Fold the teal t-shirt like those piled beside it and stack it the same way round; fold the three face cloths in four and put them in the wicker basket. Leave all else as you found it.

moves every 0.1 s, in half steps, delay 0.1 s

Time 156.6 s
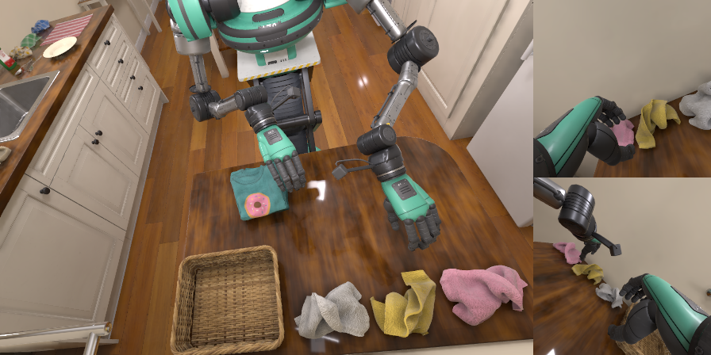C555 R492640339515592465537462416057t515511625i521582625m504583625r488584621l472585609e418644424 L549654301513593465468538587047t515484624i521422626m504422625r487421621l472419610e577620414

hold
hold
hold
R500502502 L500500502
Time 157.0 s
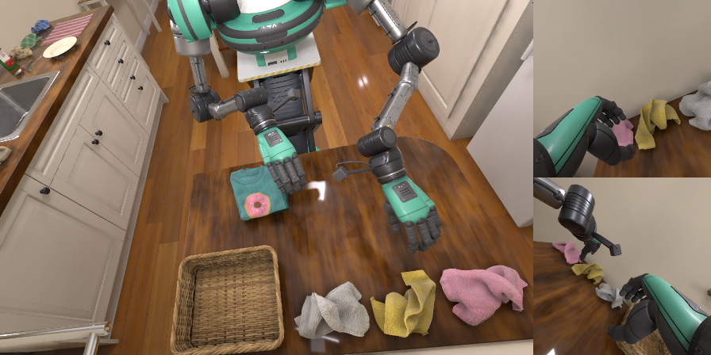C555 R492640338515592465537462415057t515511625i521582625m504583625r488584621l472585609e418644424 L549654300513593465468537587047t515484624i521422626m504422625r487421621l472419610e577620414

R500514500e507516505 L500514500e485532507
R500530498e512536508 L500532498e474566511
R500546500e514552508 L498550500e468586512
R500554500e512554510 L500554500500500500500e467586510
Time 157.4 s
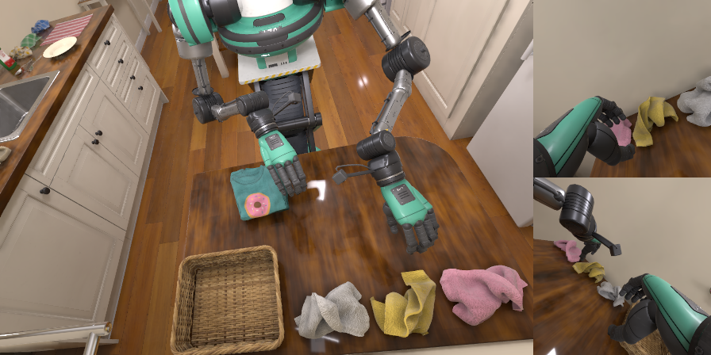C555 R492645338515592465537462415057t515511625i521582625m504583625r488584621l472585609e419647425 L549659300513593465468537587047t515484624i521422626m504422625r487421621l472419610e574626415

R500550500502500500500e510552508 L500552500e471578510
R500542500e509548504 L500542500500500500500e476568505
R500538500e508548500 L500536500e480564504
R500540500e509550502 L498538500e476568505
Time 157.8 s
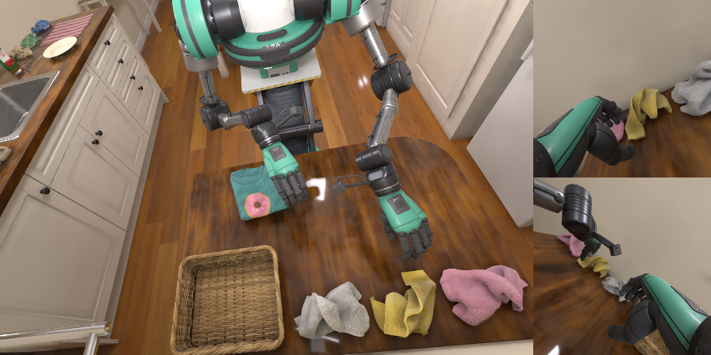C555 R492656338516593466537463415057t515511625i521582625m504583625r488584621l472585609e421658427 L549670300513593466468537587047t515484624i521422626m504422625r487421621l472419610e568643417

R500534500498500500500e511550502 L500534500e472570503
R500522500e514546497 L500522500e472566501
R500506502e512526498 L500504500e474540501
Re506506501 L500496500e484516503
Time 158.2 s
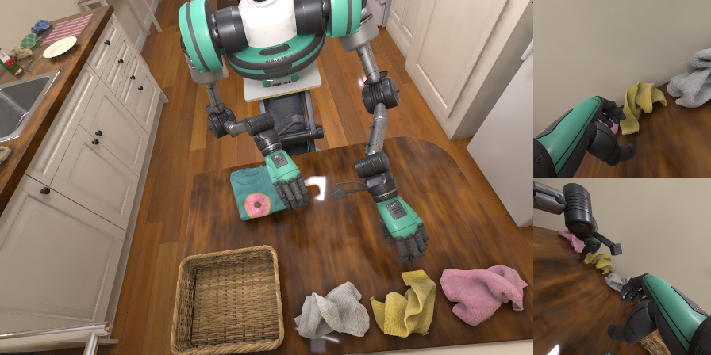C555 R492662338516593465537462415057t515511625i521582625m504583625r488584621l472585609e423669427 L549676300512593466468537587047t515484624i521422626m504422625r487421621l472419610e563657418

R500494500
hold
R500502500
L500504500498500500500m500501500r500501500l500501500
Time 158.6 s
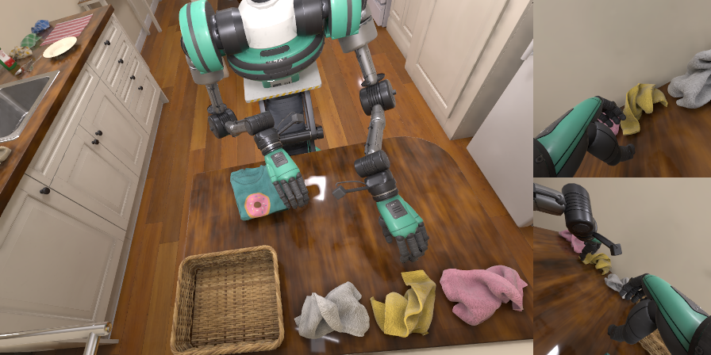C555 R492661338515592465537462415057t515511625i521582625m504583625r488584621l472585609e424669427 L549675300513593465468537587047t515484624i521422626m504422625r487421621l472419610e561659418

L500508500496498499500
L500510498493496497500t500499500i500501500r500502500l500501500
L497514496491494496500
L499518496491494496500r500502500l500502500
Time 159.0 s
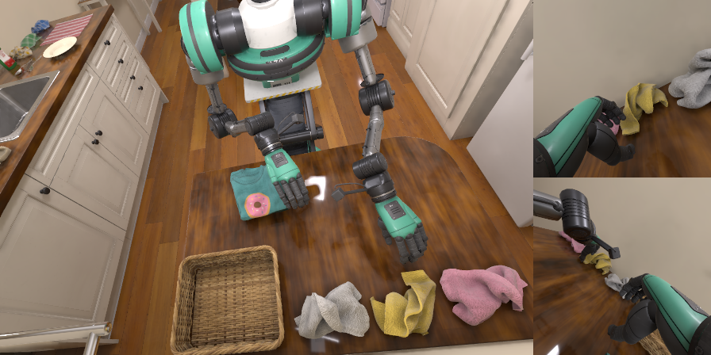C555 R492661338515592465537462415057t515511625i521582625m504583625r488584621l472585609e424669427 L549677300515591462467540585046t515484624i521423626m504423625r487423621l472420610e560660419

L499522496491494496500t500495500i500503500m500502500
L501522494489492496500t500498500r500502500l500501500
L500520492489492494500t500496500i500503500l500501500
L500522492489490494500t501491499i500506499m500503499r500502500l500502500
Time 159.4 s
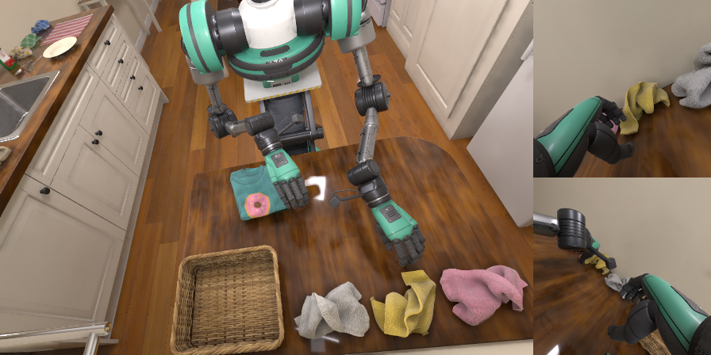C555 R492661338515592465537462415057t515511625i521582625m504583625r488584621l472585609e424669427 L550681298520588457464548580041t515481624i521426626m504425625r487424621l472422610e557661420

L500522492489490494500t500499500i500502500m500501500
L500520490489490494500t500495499i500504499m500503499r500502500l500503500
L502518487489490494500t499501500i500499500m500500501e488498492
L502516487489490494500t500502500m500502500e493494487
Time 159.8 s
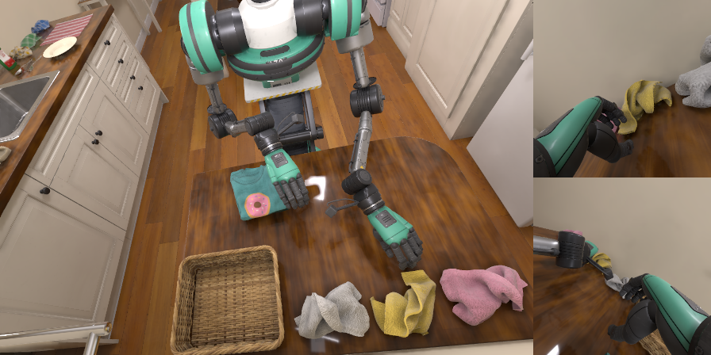C555 R492661338515592465537462415057t515511625i521582625m504583625r488584621l472585609e424669427 L550685296526583451460555573033t515476624i521430625m504427625r487426621l472424610e553662420

L506514487489490494500e495492485
L508512486489490494500m500501500e494490481
L510510486491490496500e496488478
L511504484495492497500e500488478
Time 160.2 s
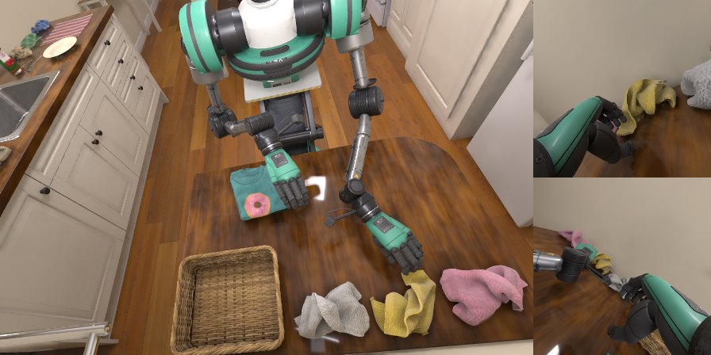C555 R492661338515592465537462415057t515511625i521582625m504583625r488584621l472585609e424669427 L552688293534578447458563565035t515478624i521428625m504428625r487427621l472425610e552661417

L511502484497496496500e504486479
L513502483e509486482
L513502485500500500500
L511502486
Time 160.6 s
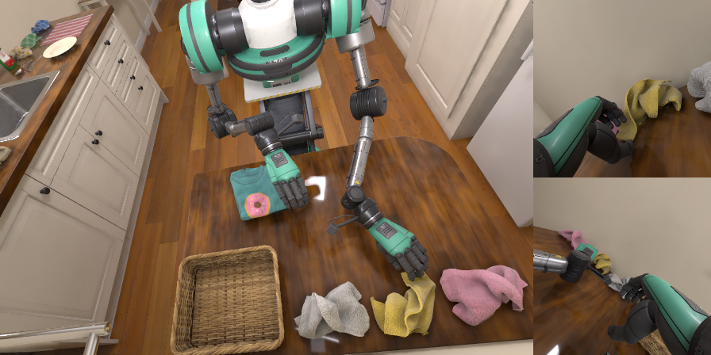C555 R492661338515592465537462415057t515511625i521582625m504583625r488584621l472585609e424669427 L554688289537576446457565563035t515478624i521428625m504428625r487427621l472425610e552658412

L510500486t499501501
L510500488t499502501
L508500490
L506502491
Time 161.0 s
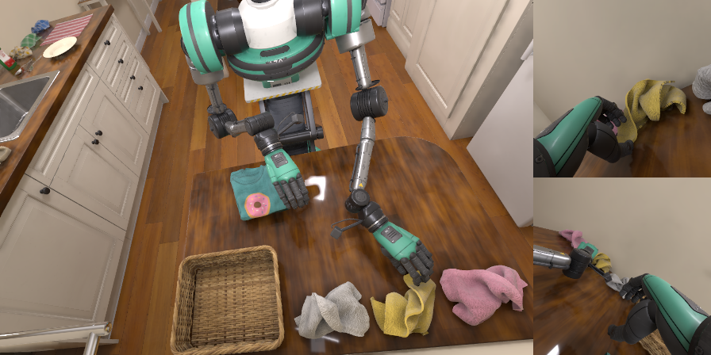C555 R492662338515592465537462415057t515511625i521582625m504583625r488584621l472585609e424669427 L556688287536576447457565563034t515477624i521428625m504428625r487427621l472425610e552656410

hold
L502502498
Lt500503500
hold
Lt500502501m500501500r500501500l500501500
L502502500505500503500
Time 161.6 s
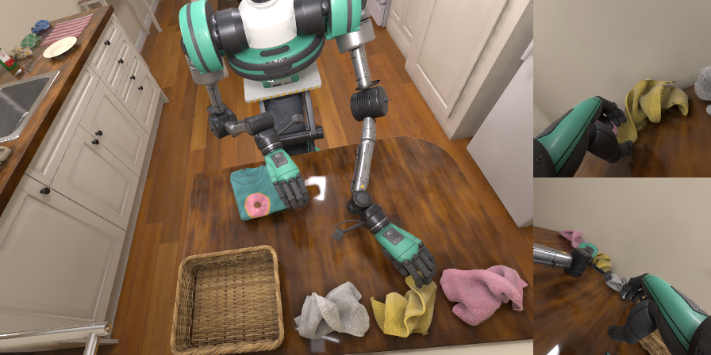C555 R492661338515592465537462415057t515511625i521582625m504583625r488584621l472585609e424669427 L557688286536576447457565563035t515478624i521428625m504428625r487427621l472425610e552655409

L502502498512500508500t500501500r500503500l500502500
L501504496516500511500t500494499i500504500m500502500r500507500l500506500
L501504496519500513500t501489497i500507499m500504499l500506500
L501502496521500514500t502484496i500509498m500505498
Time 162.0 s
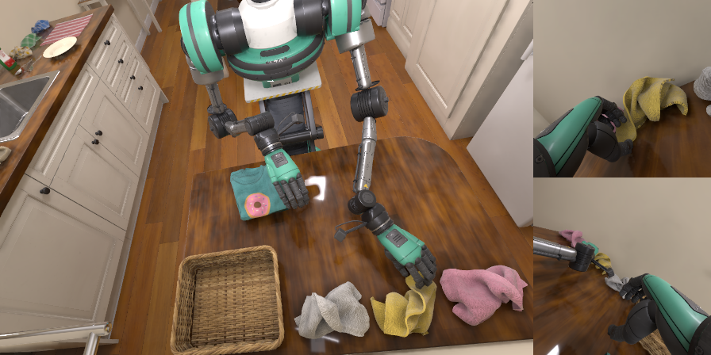C555 R492662338515592465537462415057t515511625i521582625m504583625r488584621l472585609e424669427 L557689285531583454453556569030t515474624i521430625m504430625r487432621l472429610e552655408

L503500495523500514500t501486497i500507499m500505499r500503500l500503500
L503502495523500516500t500493498l500503500
L502502498523500516500t500499500m500502500r500503500l500503500
L502502498521500514500t500503501m500502500r500503500l500504500
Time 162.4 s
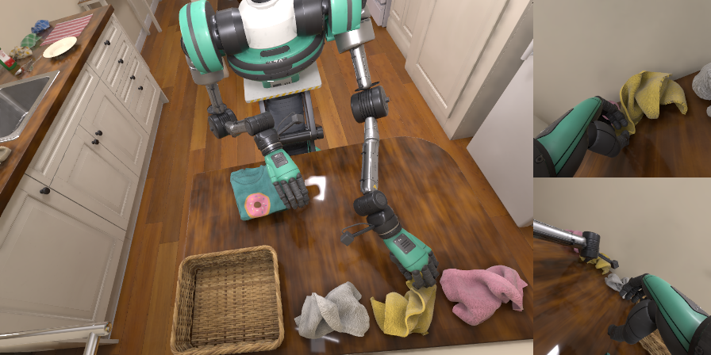C555 R492661338515592465537462415057t515511625i521582625m504583625r488584621l472585609e424669427 L557690285522592468448538576009t516460621i521438624m504435624r487436621l472434610e551651404

L502500498519500513500t500504502r500503500
L502500498516500511500t499506502i500498501m500500501r500500501l500500499
L502500498512500508500t499508502i500496501m500498501r500496500l500496500
L500502500507500505500t499509502i500495501m500497501r500494500l500494500
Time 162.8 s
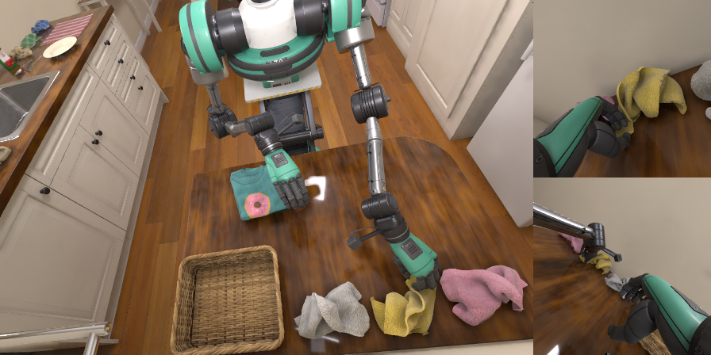C555 R492662338515592465537462415057t515511625i521582625m504583625r488584621l472585609e424669427 L557691285513597481445523581013t516465623i521438624m504436625r487438622l472436609e550647399

L500500500
Lt500504501
Li500498500
Lt500500501i500501500m500501500r500502500l500501500
L500502500t500496500r500506500l500505500
L502502498t501491498i500504499m500502499
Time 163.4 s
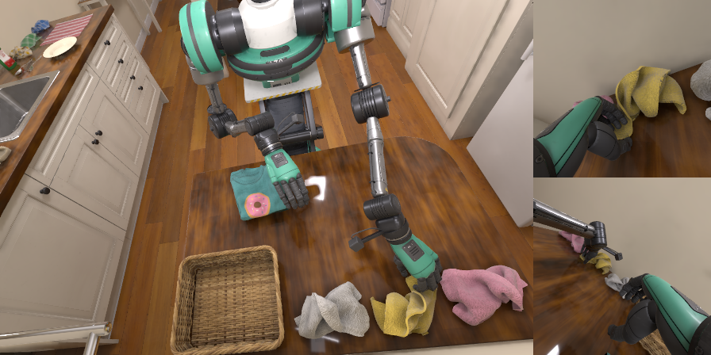C555 R492662338515592465537462415057t515511625i521582625m504583625r488584621l472585609e424669427 L557691285512598483445521581024t515472624i521433625m504434625r487433622l472431609e549646398

Lt502483495i500507498m500504499l500505500
L502502498t502480493i499511497m500506498r500502500
L502502498t502478491i499512497m500507498
L502502498t502483492i499510497m500506498r500502500l500502500
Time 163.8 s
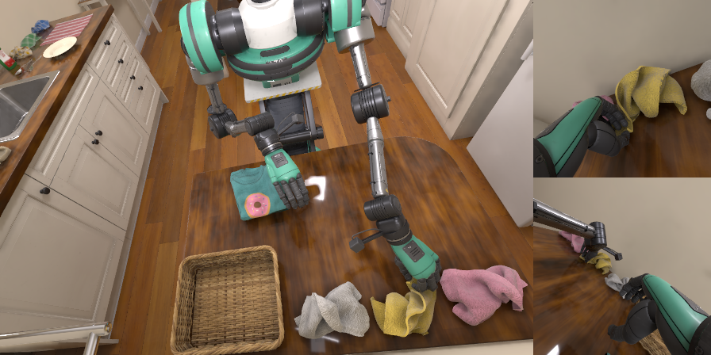C555 R492662338515593465537462415057t515511625i521582625m504583625r488584621l472585609e424669427 L557691284512598483445521581004t516457621i521440623m504437624r487438622l472437609e549645398

L502500498t502485493i500511496m500505499r500502500
L502500498t502488495i500511496m501505499r500503500l500503500
L502502498i500512496m501504499
L502502498t502487494i499513496m500505499r500503500l500503500
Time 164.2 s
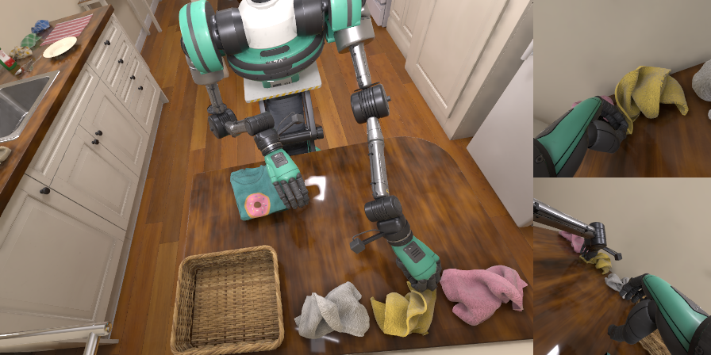C555 R492662338515592465537462415057t515511625i521582625m504583625r488584621l472585609e424669427 L558691284512598483445521581000t516449618i521442624m504443623r487441622l472439609e549645397

L502502498i499513495m500505499r500503500l500503500
L502502498t503487493i499514495m500505499r500503500l500503500
L502502498t504484491i499517493m500506498r500503500l500503500
L502502498t504483490
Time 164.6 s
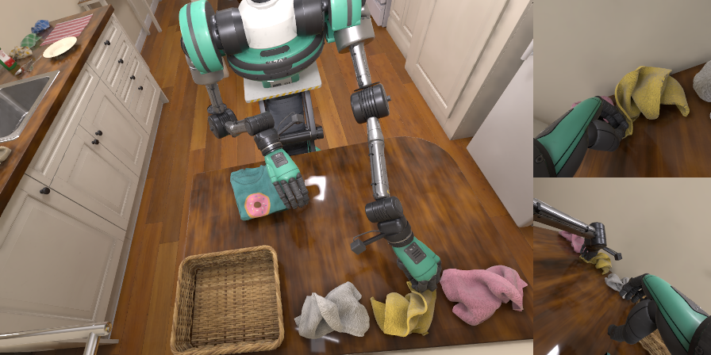C555 R492661338515592465537462415057t515511625i521582625m504583625r488584621l472585609e424669427 L558691283512598483445521581000t515447618i521443624m504445623r487444622l472443609e549644397

Lt504482490i499517493m500506498
L502504500r500501500
Li498517493m501506498l501501500
Lt504482489m501507497r500502500l500502500
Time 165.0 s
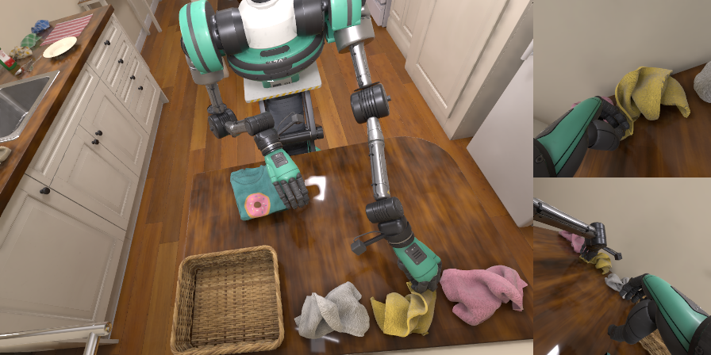C555 R492662338515592465537462415057t515511625i521582625m504583625r488584621l472585609e424669427 L558691283512598483445521581000t515446618i523445624m504446623r487446622l472444609e549644396

Li497517492
Ll500501500
hold
Li496515493
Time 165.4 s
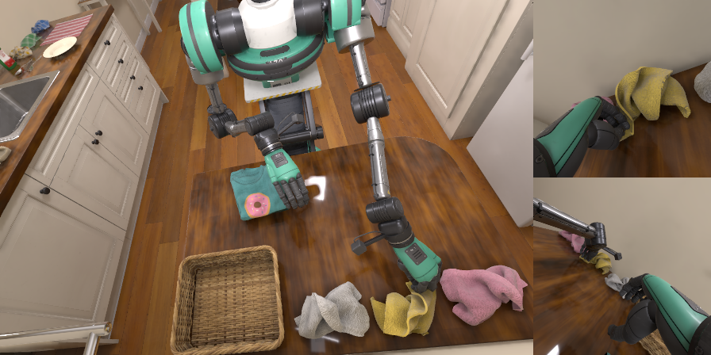C555 R492662338515592465537462415057t515511625i521582625m504583625r488584621l472585609e424669427 L558691283512598483445521581000t515445618i524447624m504447623r487448622l472446609e549644396

Lt500517508i497494503m500498502r500502500l500502500
L500500500t500520509m500497503r500496500l500499500
L500498500502500502500t500520508i497493504r500495500l500496500
L502496500507500505500t501519506i498493502m500494502r501492499l501495500
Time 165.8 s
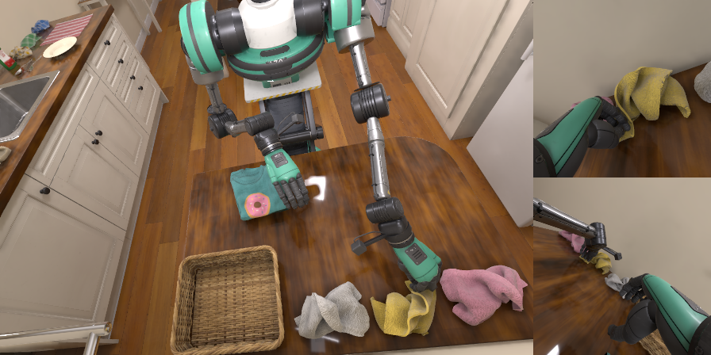C555 R492661338515592465537462415057t515511625i521582625m504583625r488584621l472585609e424669427 L558691283512598483445521581000t514444618i523448624m504447624r487448622l472447609e549644396

L502494500509500506500t501519506i498493502m501493502r501493500l500495500
L502490500509500506500t501518506i498493501r500496500
L500490500509500506500t501520506m501489502l500496500
L498488500509502506500t501519506i499496500m501492502r499501500l500498500
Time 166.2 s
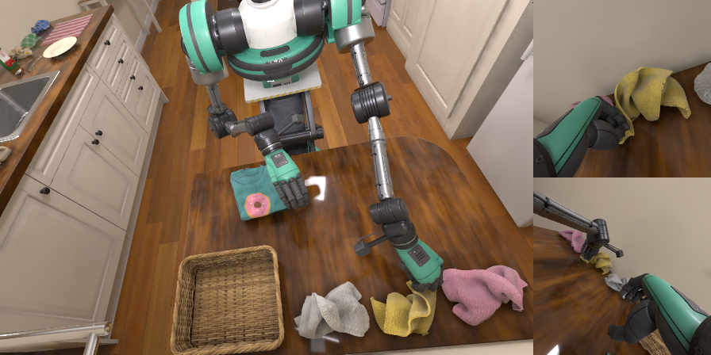C555 R492662338515593465537462415057t515511625i521582625m504583625r488584621l472585609e424669427 L558690283508599488444514582000t514446618i521445625m504446624r488440621l473441609e548641394

L496492503507502507500t501522506i500494500m500491501r500498500l500495500
L497494505505500505500t501520507i500495501m500495502r500499500l500498500
L495498507t501525507i500490501m500489502r500494500l500493500
L495500507t500509502i500497500m500497501r500498500l500498500
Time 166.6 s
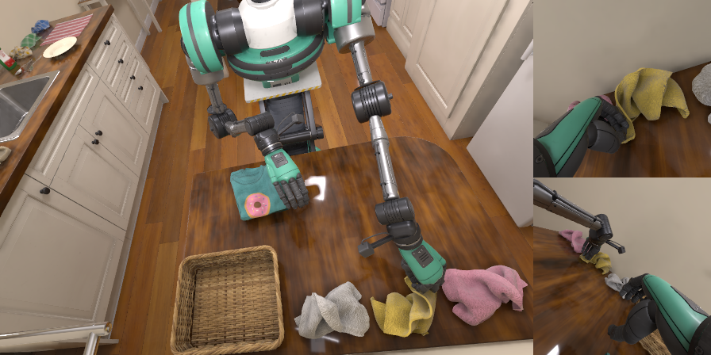C555 R492662338515592465537462415057t515511625i521582625m504583625r488584621l472585609e424669427 L558689284504600494445507583004t515459622i521441625m504440625r488439621l473437609e548639393

L496502509t500509500i500493500m500493500r500493500l500493500
L494502509t500507500i500493500m500493500r500493500l500494500
Lt500507500m500494500r500494500
hold
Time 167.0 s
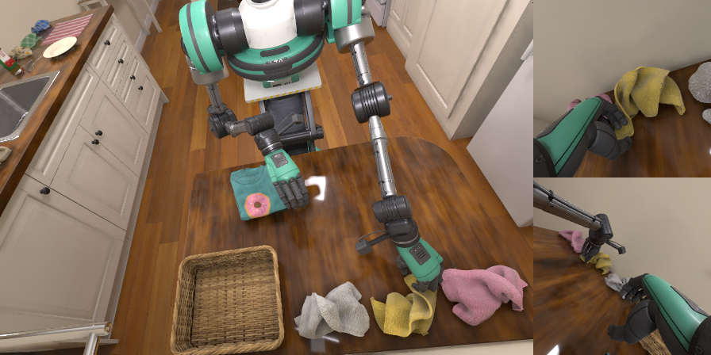C555 R492662338515592465537462415057t515511625i521582625m504583625r488584621l472585609e424669427 L556689286504600494444507583024t515472624i521434625m504433625r487432621l473431610e548641394

hold
hold
L502500500
L504502499
L506504499498502498500
